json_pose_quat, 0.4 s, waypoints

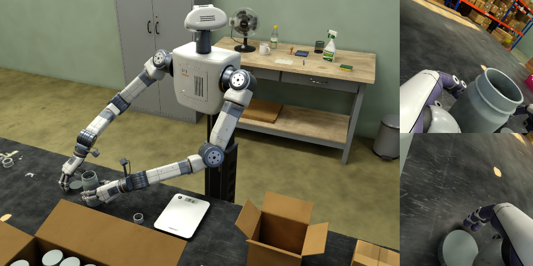R 639 -305 970, 0 0 -100, 99 -14 0, 85, tips 15 -3 124, 24 97 126, 7 97 125, -10 40 66, -22 39 60. L 653 -147 1030, 3 -92 -39, -100 -4 0, 83, tips 15 1 125, 23 -98 126, 6 -95 125, -10 -40 66, -21 -39 59. Base. Camera 1301 930 2036, -67 -52 -53, -60 80 -1
{"right": {"position": [0.639, -0.305, 0.970], "rotation": [0.002, -0.754, -0.657, -0.001], "gripper": 0.085, "thumb": [0.015, -0.003, 0.124], "index": [0.024, 0.097, 0.126], "middle": [0.007, 0.097, 0.125], "ring": [-0.010, 0.040, 0.066], "little": [-0.022, 0.039, 0.060]}, "left": {"position": [0.653, -0.147, 1.030], "rotation": [0.385, 0.600, -0.577, 0.398], "gripper": 0.083, "thumb": [0.015, 0.001, 0.125], "index": [0.023, -0.098, 0.126], "middle": [0.006, -0.095, 0.125], "ring": [-0.010, -0.040, 0.066], "little": [-0.021, -0.039, 0.059]}, "base": [0.000, 0.000, 0.000]}

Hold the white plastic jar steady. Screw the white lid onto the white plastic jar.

{"right": {"position": [0.639, -0.305, 0.966], "rotation": [0.001, -0.754, -0.657, -0.001], "gripper": 0.086, "index": [0.023, 0.097, 0.125], "middle": [0.006, 0.097, 0.126], "ring": [-0.010, 0.041, 0.066], "little": [-0.022, 0.040, 0.060]}, "left": {"position": [0.654, -0.151, 1.027], "rotation": [0.385, 0.601, -0.576, 0.399], "gripper": 0.086, "thumb": [0.015, 0.004, 0.124], "index": [0.024, -0.097, 0.125], "middle": [0.006, -0.097, 0.125], "ring": [-0.010, -0.041, 0.066], "little": [-0.022, -0.039, 0.059]}}
